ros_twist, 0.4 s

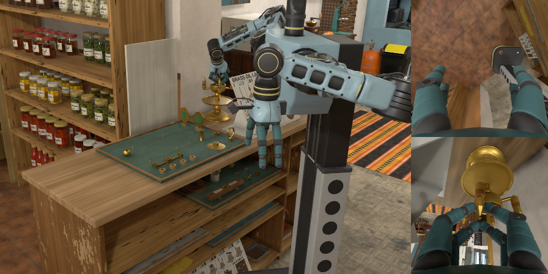R 146 -709 223, -24 -56 -79, 93 -38 -1, 11, tips 19 -13 131, 19 14 131, -19 6 128, -19 -6 128. L 262 428 336, 0 0 -100, 0 -100 0, 112, tips 19 66 131, 19 -66 131, -19 -66 131, -19 66 131. Base. Camera 552 1350 751, -15 -92 -37, -99 16 1

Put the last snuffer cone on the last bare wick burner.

right_twist: {linear: {x: 0.000, y: -0.001, z: -0.011}, angular: {x: 0.00, y: 0.00, z: 0.00}}
right_gripper: {position: 0.000}
right_thumb: {thumb_x: 0.000, thumb_y: 0.000, thumb_z: 0.000}
right_index: {index_x: 0.000, index_y: 0.000, index_z: 0.000}
right_middle: {middle_x: 0.000, middle_y: 0.000, middle_z: 0.000}
right_ring: {ring_x: 0.000, ring_y: 0.000, ring_z: 0.000}
left_twist: {linear: {x: 0.000, y: 0.000, z: 0.000}, angular: {x: 0.00, y: 0.00, z: 0.00}}
left_gripper: {position: 0.112}
left_thumb: {thumb_x: 0.000, thumb_y: 0.000, thumb_z: 0.000}
left_index: {index_x: 0.000, index_y: 0.000, index_z: 0.000}
left_middle: {middle_x: 0.000, middle_y: 0.000, middle_z: 0.000}
left_ring: {ring_x: 0.000, ring_y: 0.000, ring_z: 0.000}
cmd_vel: {linear: {x: 0.000, y: 0.000}, angular: {z: 0.000}}
